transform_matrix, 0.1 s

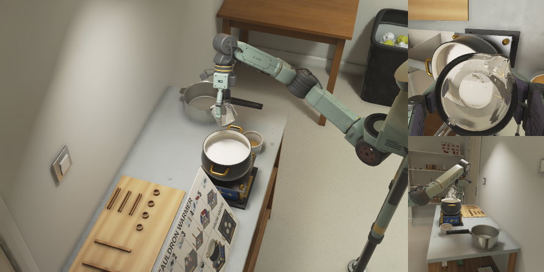R 762 201 293, -19 42 -89, 22 -87 -45, 78. Base. Camera 147 1339 1506, 36 -59 -72, -86 -51 -1
matrix: 0.957 0.217 -0.191 0.762 0.279 -0.866 0.416 0.201 -0.075 -0.451 -0.889 0.293; gripper: 0.078
base: 0.000 0.000 0.000

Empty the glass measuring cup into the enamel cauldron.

matrix: 0.928 0.356 -0.106 0.793 0.369 -0.854 0.367 0.169 0.040 -0.379 -0.924 0.280; gripper: 0.061
